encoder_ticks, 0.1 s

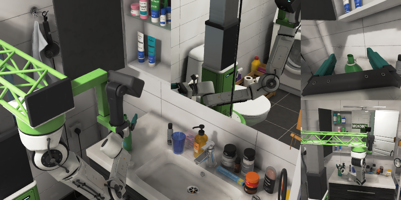R joints -70 27 -68 70 -112 -18 -42, 7 598 193, -50 86 9, 87 50 0, 94. Torso joints 571. Camera 1279 -477 1344, -60 59 -54, 71 70 -2
1253,2359,1271,2850,777,1843,1566,94,571

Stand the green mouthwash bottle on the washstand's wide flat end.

1247,2355,1278,2847,780,1839,1558,94,571
